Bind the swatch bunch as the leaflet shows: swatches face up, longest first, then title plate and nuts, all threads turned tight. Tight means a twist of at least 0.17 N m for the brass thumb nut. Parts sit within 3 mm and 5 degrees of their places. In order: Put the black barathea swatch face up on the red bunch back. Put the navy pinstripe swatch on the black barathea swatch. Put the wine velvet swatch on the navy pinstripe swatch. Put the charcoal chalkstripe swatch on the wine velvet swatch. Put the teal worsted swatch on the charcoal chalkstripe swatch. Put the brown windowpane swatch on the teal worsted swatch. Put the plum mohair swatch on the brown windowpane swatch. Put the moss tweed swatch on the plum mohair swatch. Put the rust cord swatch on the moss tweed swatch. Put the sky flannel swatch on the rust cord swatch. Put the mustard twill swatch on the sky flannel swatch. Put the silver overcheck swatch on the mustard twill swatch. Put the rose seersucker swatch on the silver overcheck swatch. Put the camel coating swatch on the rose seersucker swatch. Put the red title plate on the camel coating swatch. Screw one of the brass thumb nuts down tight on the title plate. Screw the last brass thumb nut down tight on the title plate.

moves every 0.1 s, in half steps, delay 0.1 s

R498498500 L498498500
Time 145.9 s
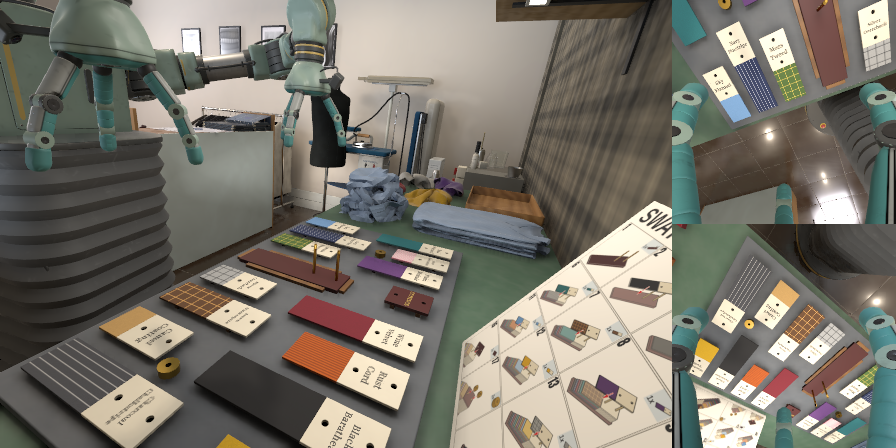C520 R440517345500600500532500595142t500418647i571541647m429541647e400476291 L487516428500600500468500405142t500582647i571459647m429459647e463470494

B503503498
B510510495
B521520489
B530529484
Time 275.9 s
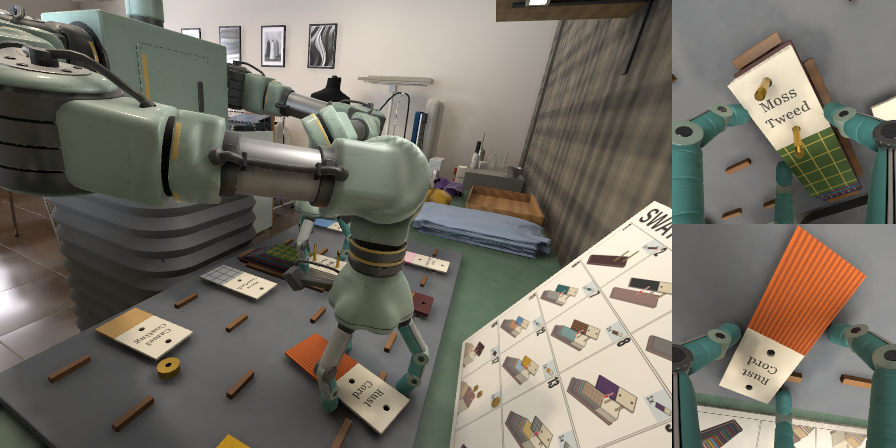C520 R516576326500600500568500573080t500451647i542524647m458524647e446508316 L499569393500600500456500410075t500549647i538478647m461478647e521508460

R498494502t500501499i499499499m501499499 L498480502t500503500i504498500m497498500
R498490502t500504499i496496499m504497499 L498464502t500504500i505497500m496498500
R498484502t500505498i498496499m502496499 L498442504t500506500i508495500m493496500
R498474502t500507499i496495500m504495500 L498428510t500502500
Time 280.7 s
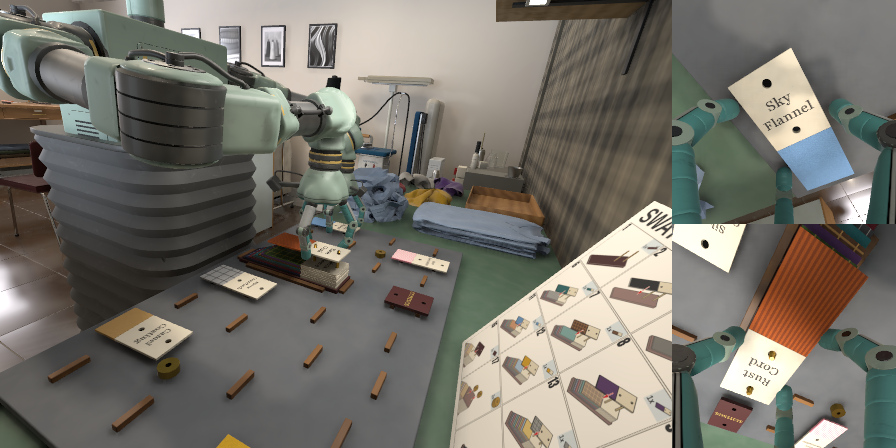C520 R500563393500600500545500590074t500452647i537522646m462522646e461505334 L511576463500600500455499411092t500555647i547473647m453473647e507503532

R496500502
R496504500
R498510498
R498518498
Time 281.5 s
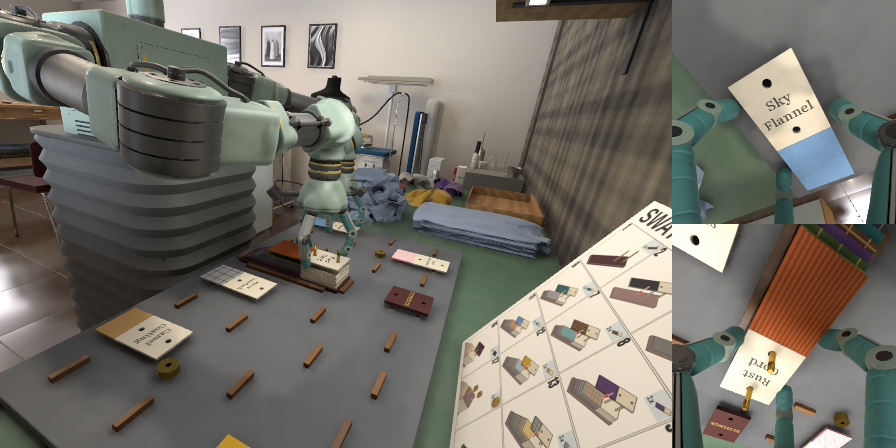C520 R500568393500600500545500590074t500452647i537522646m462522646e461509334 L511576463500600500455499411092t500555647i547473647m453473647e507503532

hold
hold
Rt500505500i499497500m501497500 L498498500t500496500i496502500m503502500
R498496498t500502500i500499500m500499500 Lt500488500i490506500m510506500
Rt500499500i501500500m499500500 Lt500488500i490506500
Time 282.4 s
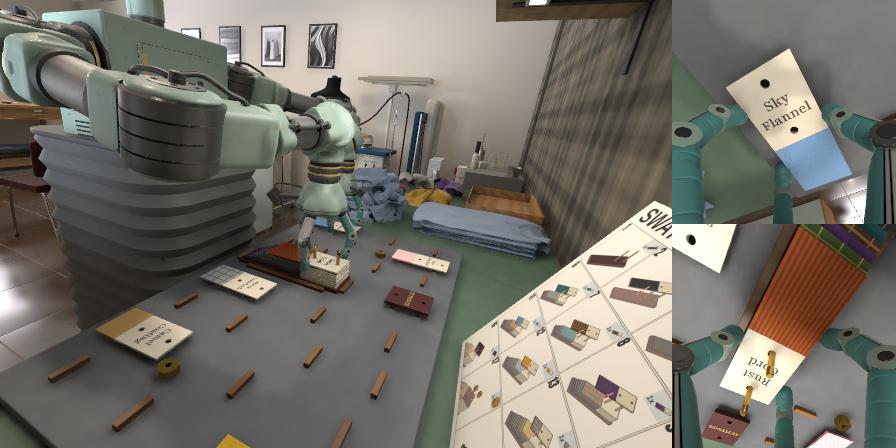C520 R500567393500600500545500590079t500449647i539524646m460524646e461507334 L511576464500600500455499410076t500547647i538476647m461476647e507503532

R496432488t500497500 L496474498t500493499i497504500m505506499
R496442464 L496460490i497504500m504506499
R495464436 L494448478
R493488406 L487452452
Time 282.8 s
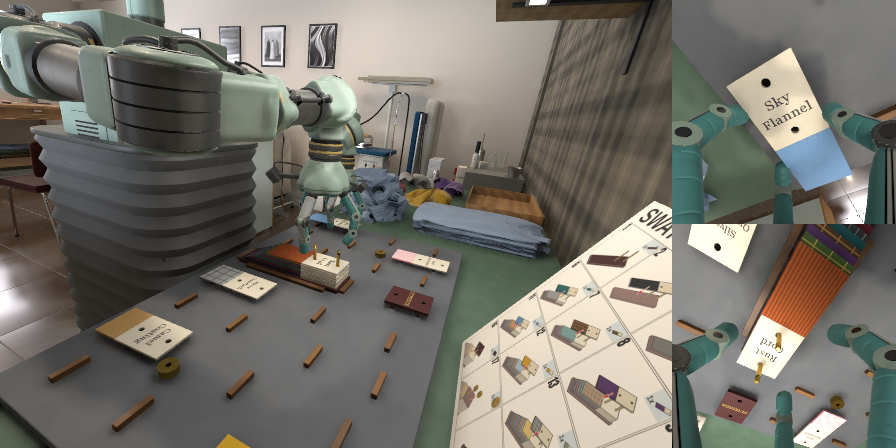C520 R499557389500600500545500590092t500445647i546527646m454527646e459500329 L511571463500600499455499410074t500547647i538477647m462477647e508501532

R493500386 L483462426
R492510376 L481468404i498504499m502506499
R492514374 L479468390
R492518376 L477468384
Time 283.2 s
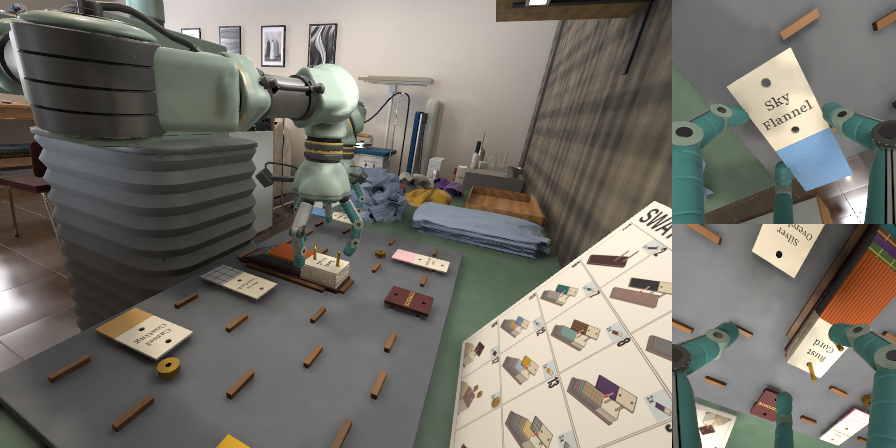C520 R499557369500600500545500590092t500445647i547527646m453527646e448499317 L509564449500600500455500411074t500547647i537478647m462477647e516500516

R492520376 L475468384
R492522376 L475468384
R492522376 L475468382
R492522376 L477472382i500504500
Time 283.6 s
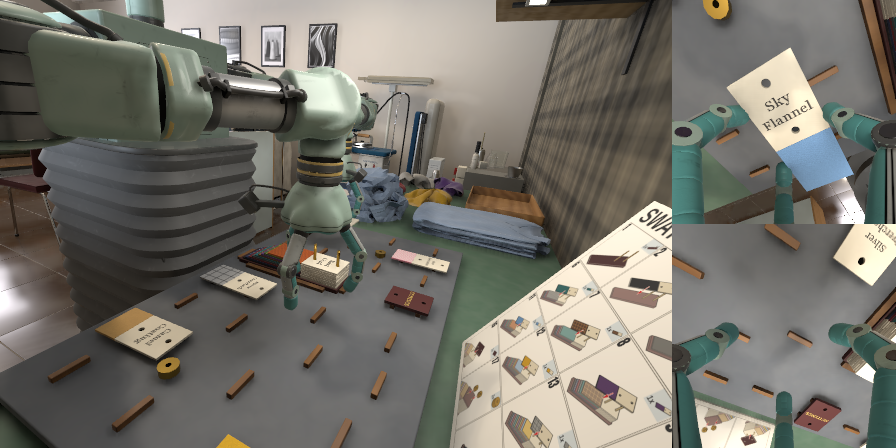C520 R498561346500600500544500590092t500445647i547527646m453527646e437500308 L505559428500600500455500410074t500547647i537478646m461478646e523499493

R492520376 L477478382
R492520376 L477486384
R492520378 L477492388e491508382
R492522378 L479500402
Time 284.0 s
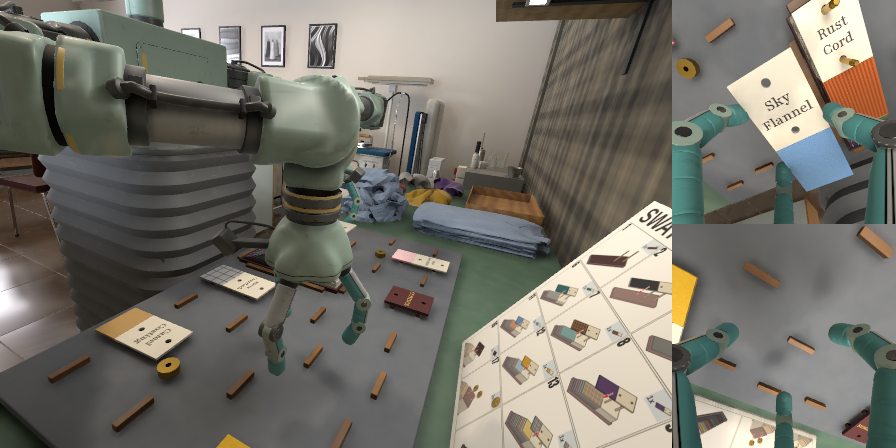C520 R498565323500600500544500590092t500445647i547527646m453527646e429500303 L501556406499600500455500410075t500548647i538478647m461478646e524498470

R495520380 L483504424
R495518390 L489512452
R495514406 L494518478
R495510432 L498514496
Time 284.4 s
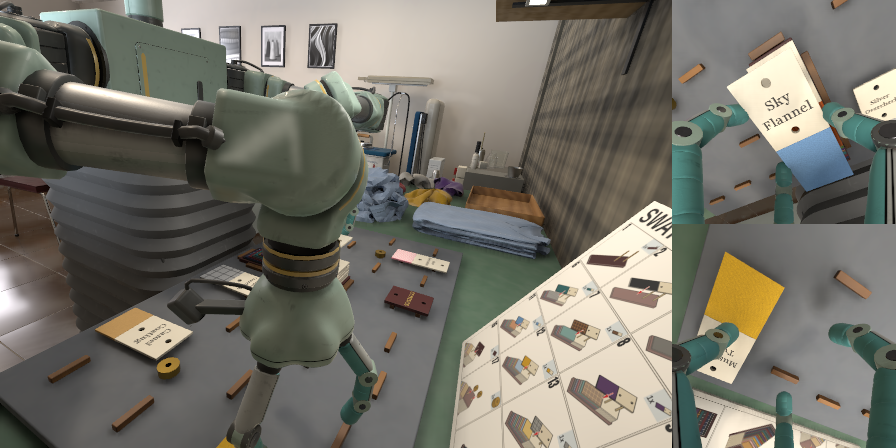C520 R497570302500600501544500590092t500445647i547527646m453527646e427501302 L499557393500600500455500410075t500548647i538478647m461478646e522500459

R497504456
R498500478
L498498502
R498498500 L498498502
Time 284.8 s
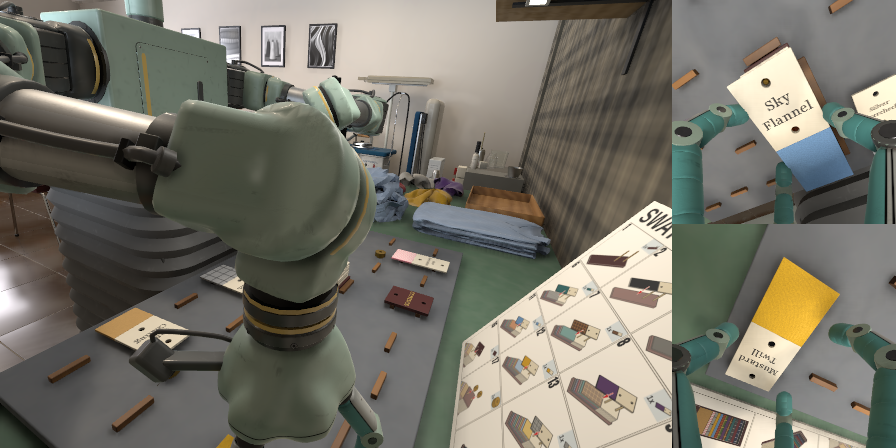C520 R497571293500600500544500590092t500445647i547527646m453527646e427501302 L499559393500600500455500410075t500548647i538478647m461478646e522501459

hold
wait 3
R500496506 L500498504
R500494508 L500498506
hold
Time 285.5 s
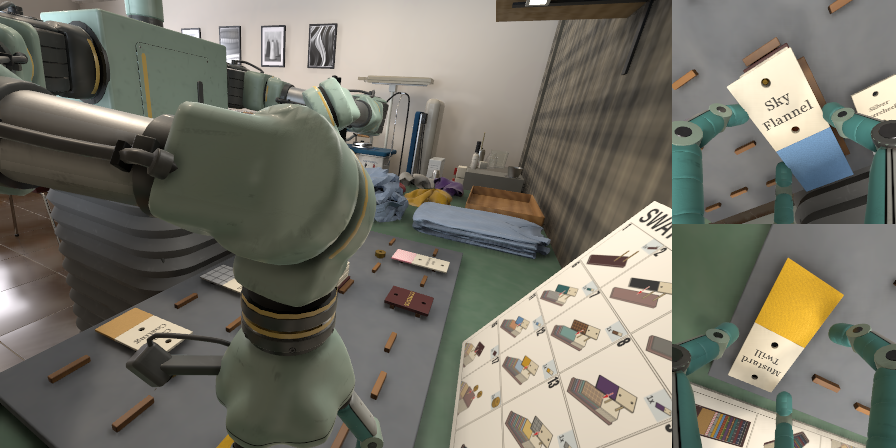C520 R497571293500600500545500590092t500445647i547527646m453527646e427501302 L499559393500600500455500410075t500548647i538478647m461478646e522501459

R500496506
hold
hold
hold
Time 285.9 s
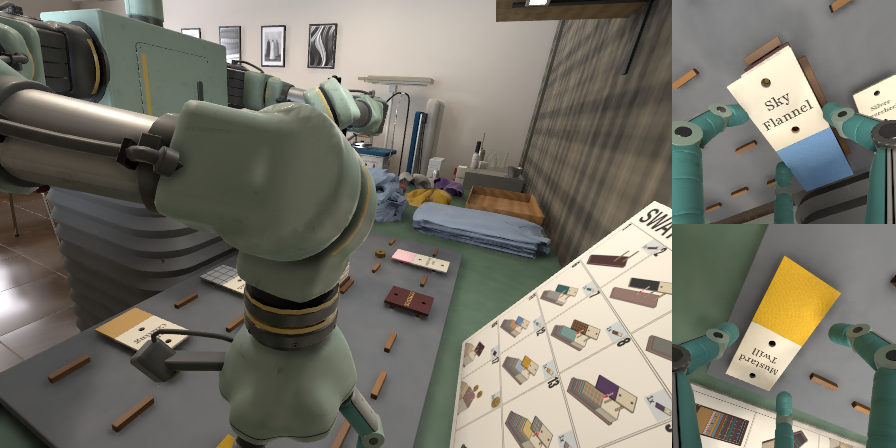C520 R497571294500600500545500590092t500445647i547527646m453527646e427501302 L499559393500600500455500411075t500548647i538478647m461478646e522501460

R500506502 L498498504500498500500
R500516502 L498500504
R500522502 L498504504
R500520504 L498508502
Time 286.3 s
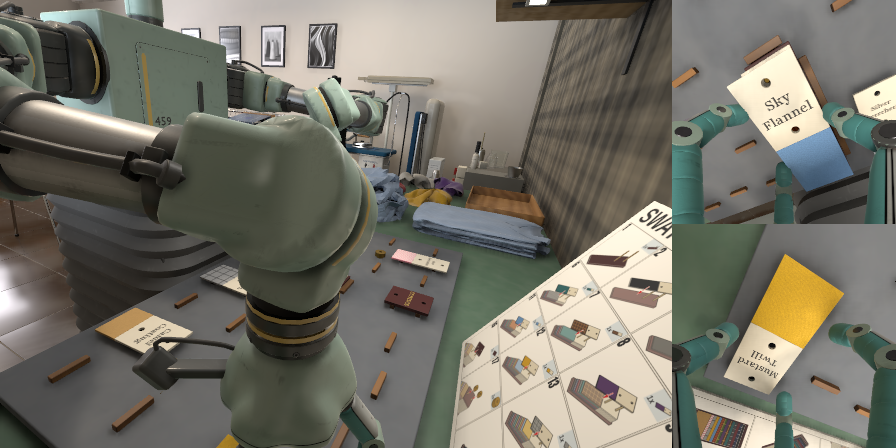C520 R497574294500600500545500589092t500445647i547527646m453527646e428503302 L499559393500600500456500410075t500548647i538478647m461478646e522501460

R500512504 L500512502
L500514502
L500510504
L500506504
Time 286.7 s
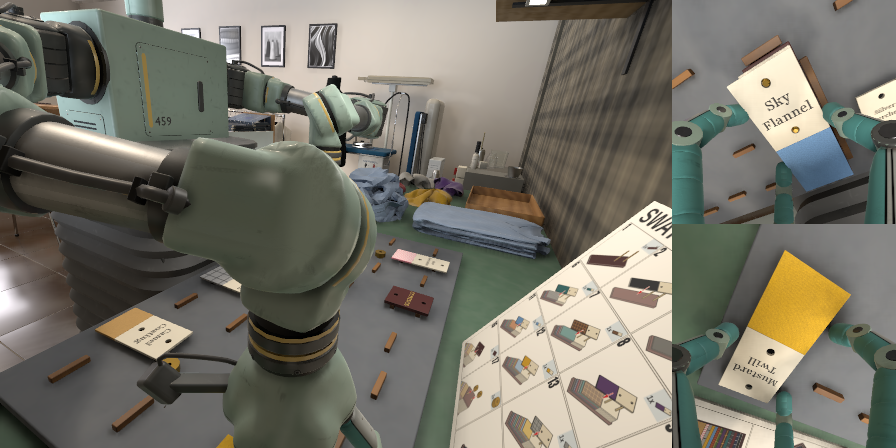C520 R498576294500600500545500590092t500445647i547527646m453527646e428504303 L499562393500600500456500410075t500548647i538478647m461478646e522503460

L498502502
hold
L498500500
L500500502
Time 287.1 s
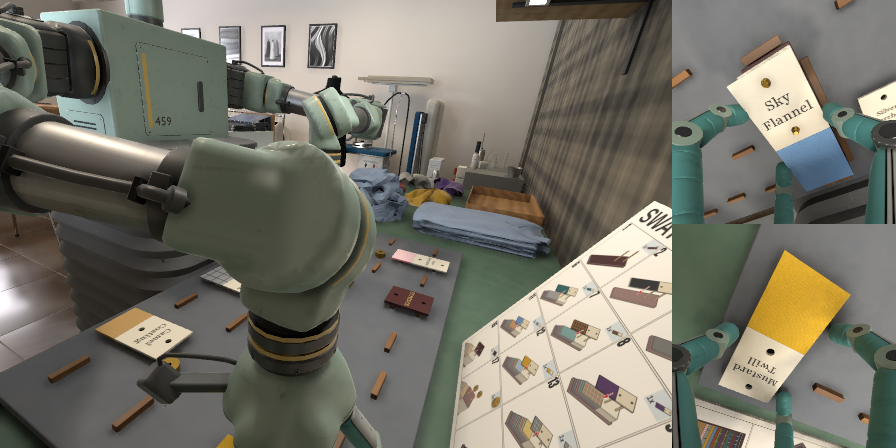C520 R498576294500600500545500590092t500445647i547527646m453527646e428504303 L499563393500600500456500410075t500548647i538478647m461478646e522503460

L498500504
L498502506
L498510504
L498518502
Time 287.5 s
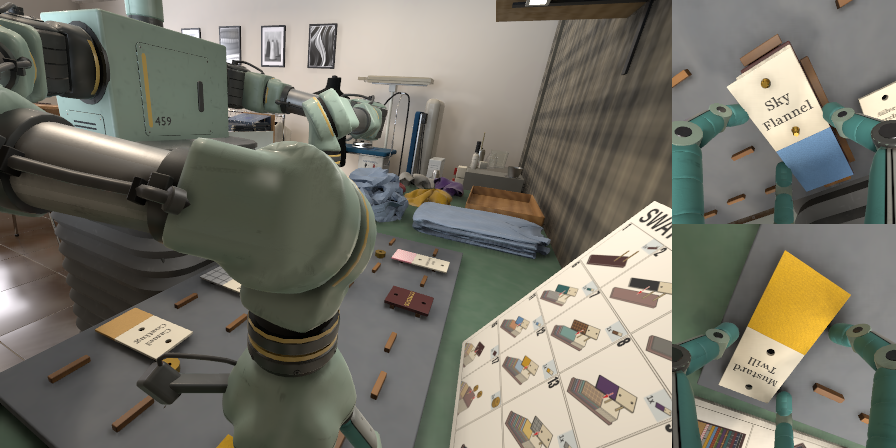C520 R498576294500600500545500590092t500445647i547527646m453527646e428504303 L499564393500600500456500410075t500548647i538478647m461478646e522504460

L498522502
L500522502
L500514502
hold
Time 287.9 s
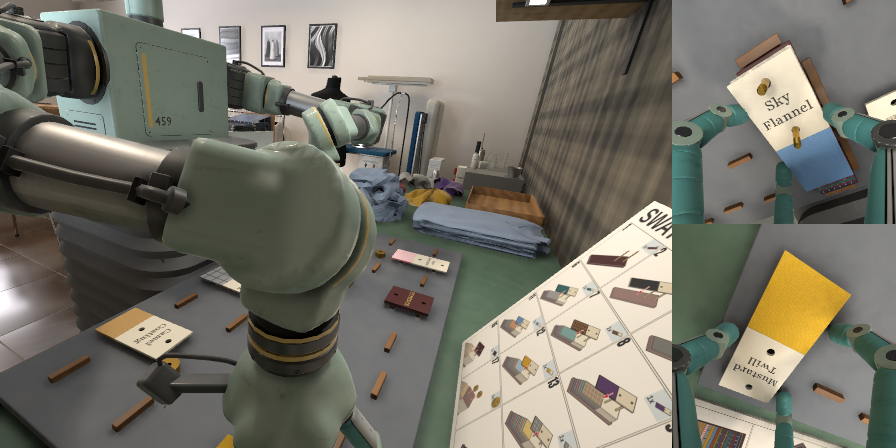C520 R498576294500600500545500590092t500445647i547527646m453527646e428504303 L499568393500600500456500410075t500548647i538478647m462478646e521507460

hold
hold
R498498502t500509500i493495500m507496500 Lt500497500i500502500m501502500
Rt500512500i490494500m511494500 Lt500500499i499500500m500500501
Rt500512500i490494500m510494500 L498496502t500502500i501499500m499499500
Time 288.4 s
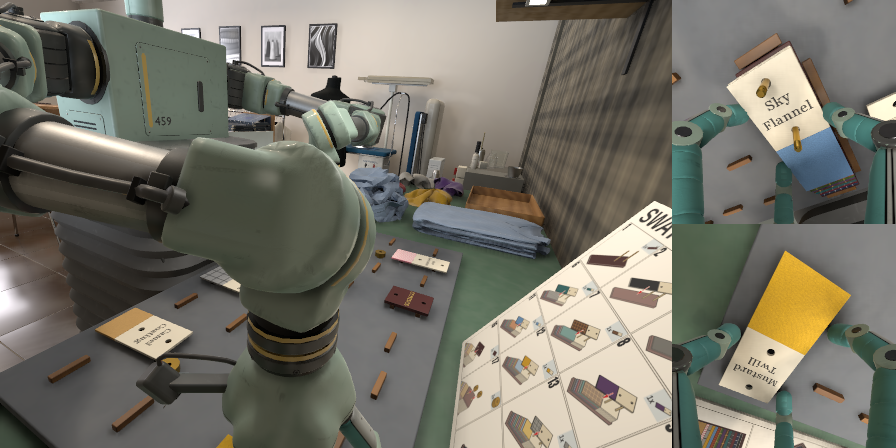C520 R498576294500600500545500590081t500452647i542524646m458524647e428504303 L499568393500600500456500410076t500548647i538478647m461477647e521507460

R498496504t500504500m510494500 L498492502t500503500i503499500m497499500
R498494504i498498500m502498500 L498478502t500503500i505498500m496498499
R498490504t500505499i496496499m503496499 L500460504t500506500i508496500m493496500
R498482502t500506499i497496499m500497499 L504440506t500504500m494497500
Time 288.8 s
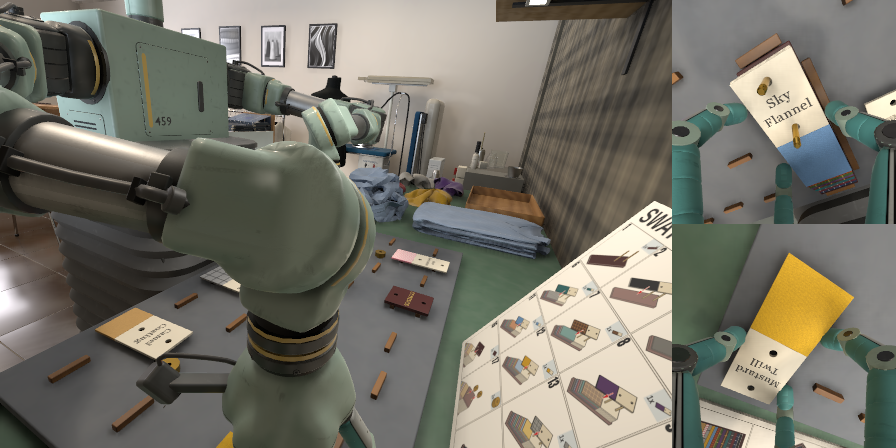C520 R497576294500600500545500590075t500453647i539524647m462523647e428504303 L499565393500600500456500410084t500552647i542476647m457475646e521505460

R498472504m501497499 L514432508t500502500
R498458514t500505499i498496500 L536446516
R500450528 L562470527
R501456554 L590490539
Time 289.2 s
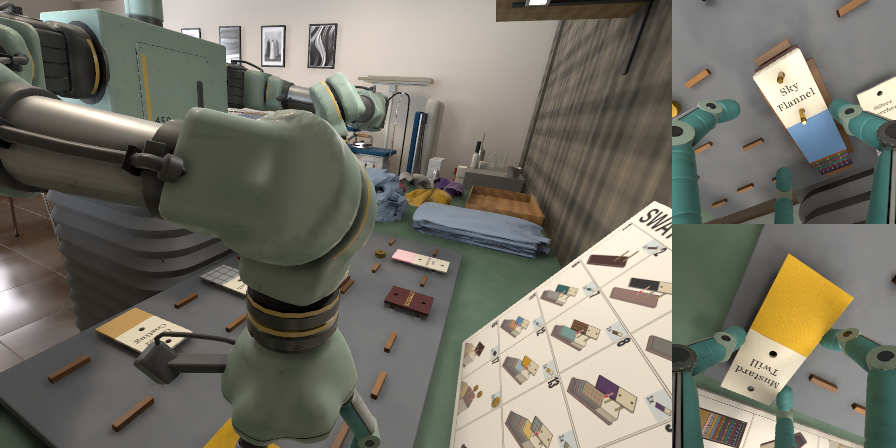C520 R497570296500600500544500590075t500453647i538523647m462523646e427501302 L505556395500600500456500410092t500554647i546473647m454473647e523497463

R503468578i499495499m501496500 L609502545e509496556
R501476604 L617512547e507500554
R503478618 L615522547e505506542
R504476626 L613532547e502510534
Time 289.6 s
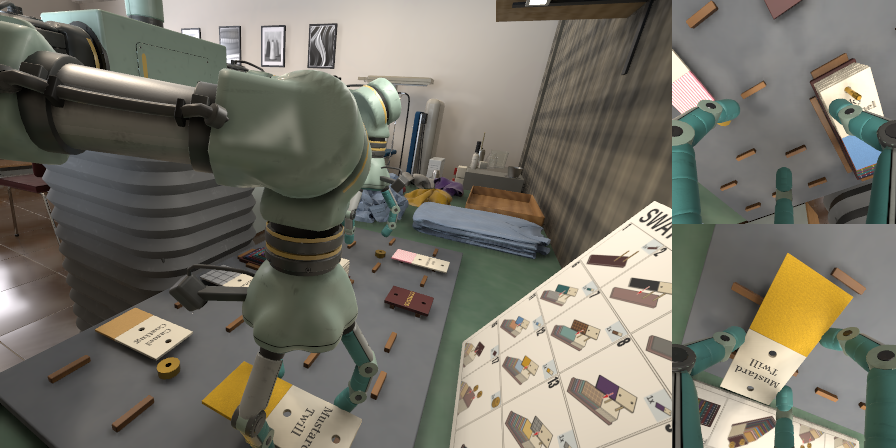C520 R498565312500600500545500590075t500452647i539522646m462522646e428499302 L525558403499600500456500410092t500554647i546473647m453473647e524497474

R502476626 L611536545500502498500e500518524
R504476626 L611540545
R502478628 L609542543
R502480628i496498500m503498500 L601540541
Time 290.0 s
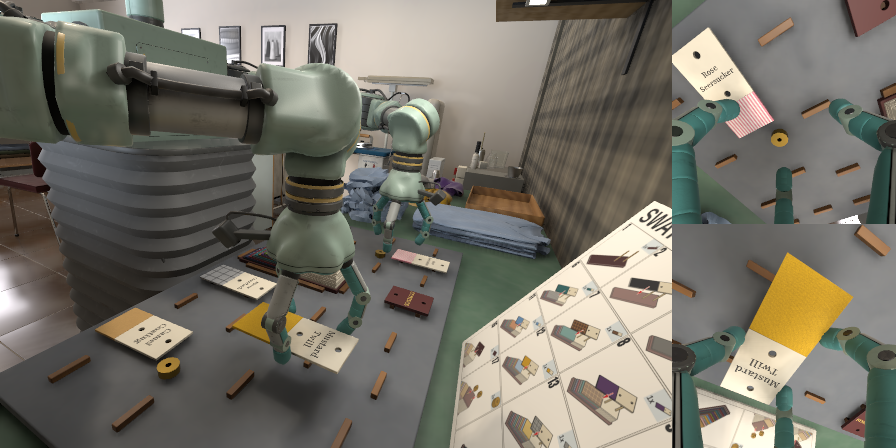C520 R498561335500600499545500589075t500452647i539522646m462522646e434498306 L545565411499600500455500410092t500554647i546473647m453473647e524500478

R502478626 L588532535
R502478626 L564522527
R502478626 L540514518
R502480626 L518506510
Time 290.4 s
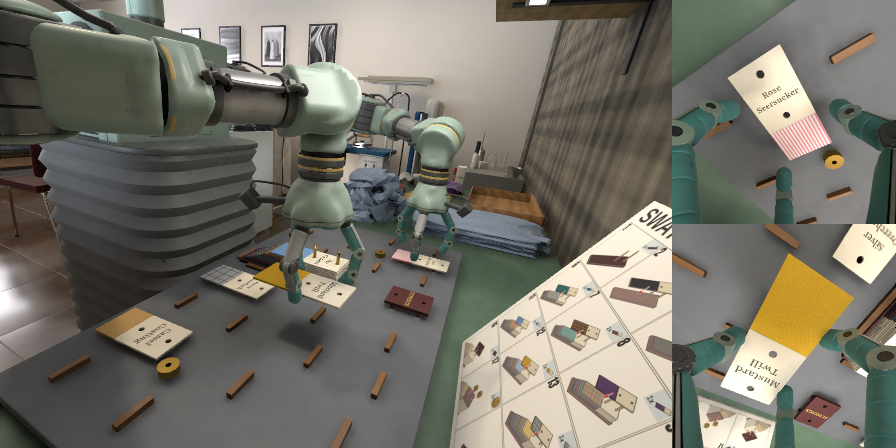C520 R499558358500600499545501589074t500453646i538523646m463523647e444498313 L559570416499600500455500410092t500554647i546473647m453473647e524501477

R504482626i498496499m503497499 L506500504
R502488626
R502494622
R499500608
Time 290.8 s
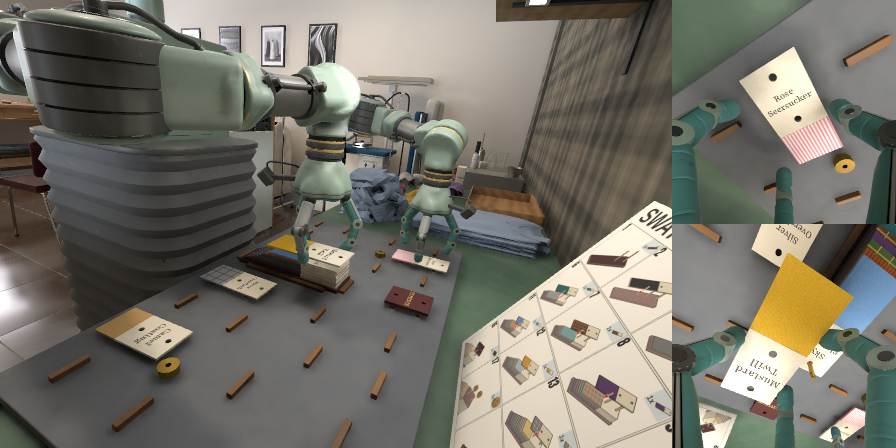C520 R499556380500600499545501589074t500452647i538523646m463523646e456499325 L560571417500600500455500411092t500554647i546473647m453473647e524502477

R501502588i497497500
R499510558
R498516530
R498514510
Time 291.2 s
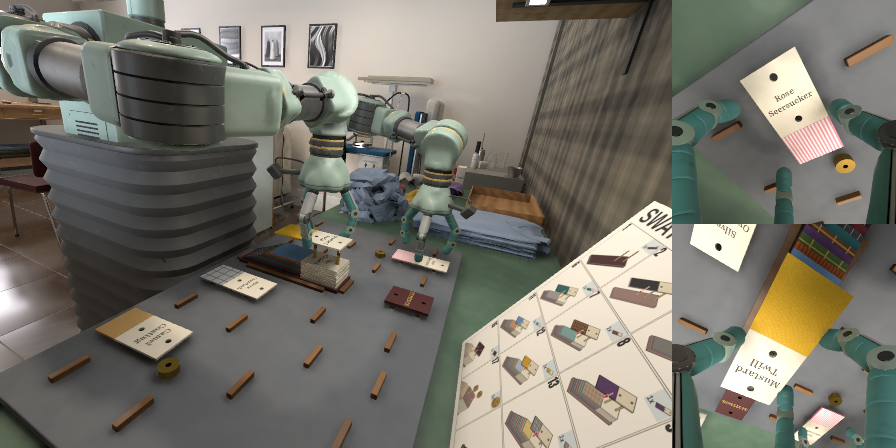C520 R500558393500600499545501590074t500453647i538523646m463523646e462501334 L560571417500600500455500410092t500554647i546473647m453473647e524502477

hold
hold
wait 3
R496498498
R494498496 L496496496
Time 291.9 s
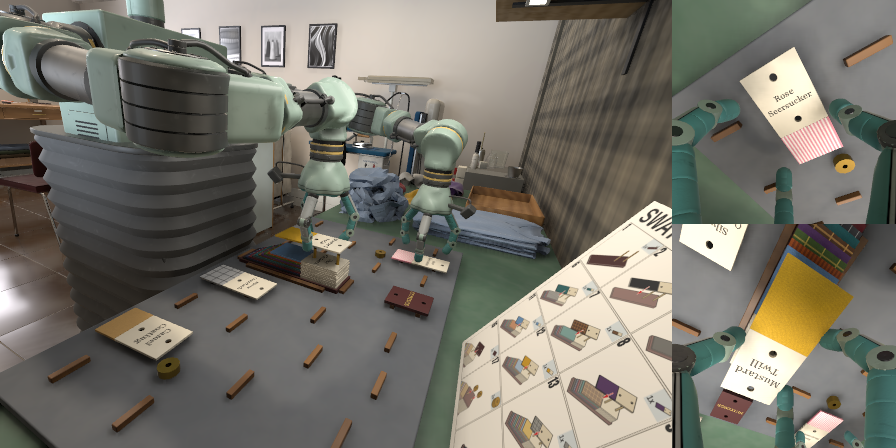C520 R500559393500600500545500590074t500453647i538523646m463523646e462502334 L560571417500600500455500410092t500554647i546473647m453473647e524502477

hold
R496498496
hold
L496498500
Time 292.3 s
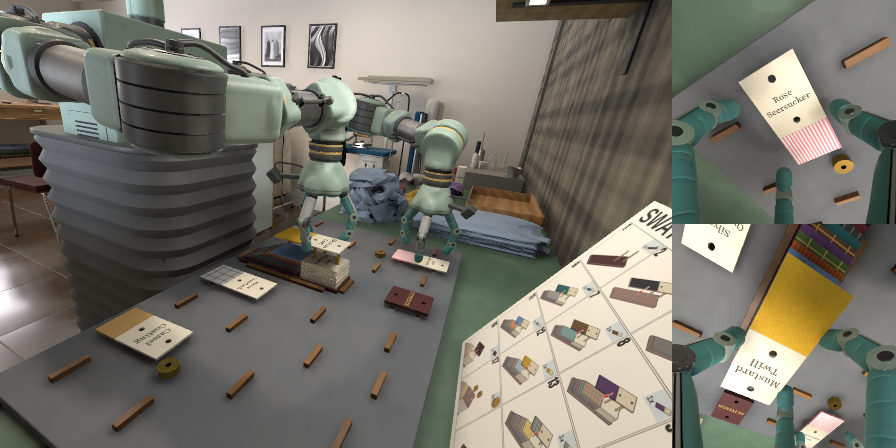C520 R500559393500600500545500590074t500453647i538523646m463523646e462502334 L560571417500600500455500410092t500554647i546473647m453473647e524502477

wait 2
R498498498
R498500498
R498504498
R496508500
R496512500
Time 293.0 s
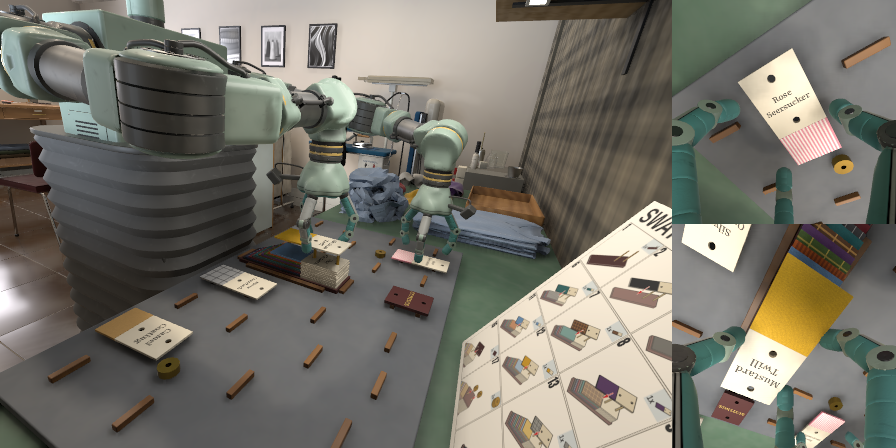C520 R500560392500600500545500590074t500453647i538523646m463523646e461503334 L560571417500600500455500410092t500554647i546473647m453473647e524502477

R498514500
R498510500
R498506500
R496502498
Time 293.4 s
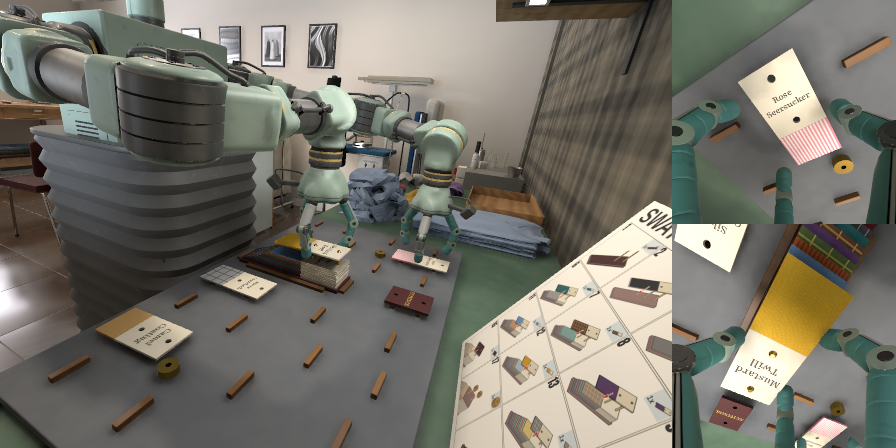C520 R500562393500600500545500590074t500453647i538523646m463523646e461504334 L560571417500600500455500410092t500554647i546473647m453473647e524502477

hold
R496500498
hold
R498500500
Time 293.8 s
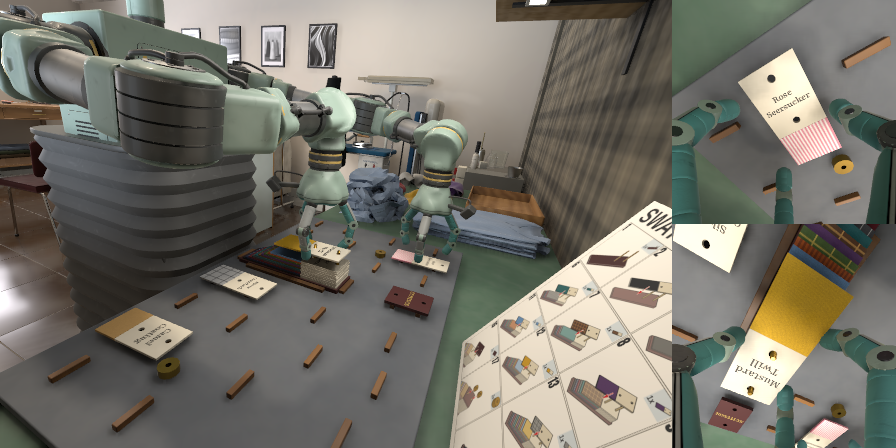C520 R499563392500600500545500590074t500453647i538523646m463523646e461505334 L560571417500600500455500410092t500554647i546473647m453473647e524502477

R498502502
R498508502
R496514500
R498518498
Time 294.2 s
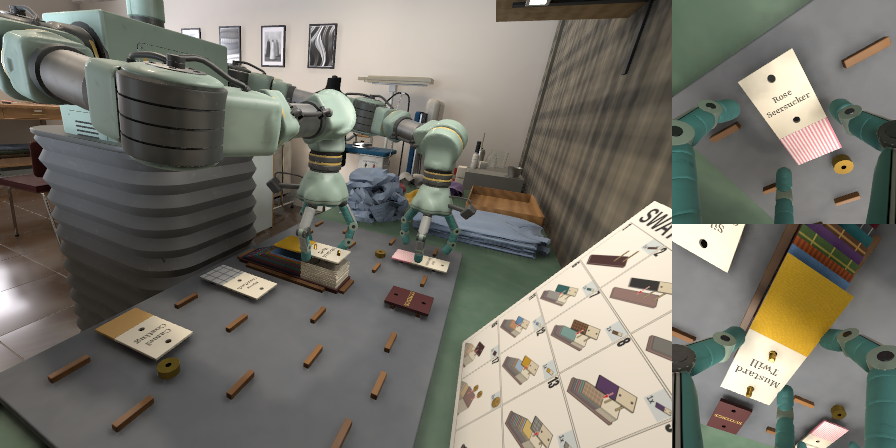C520 R500564393500600500545500590074t500453647i538523646m463523646e461506334 L560571417500600500455500410092t500554647i546473647m453473647e524502477

R498518498
hold
hold
hold
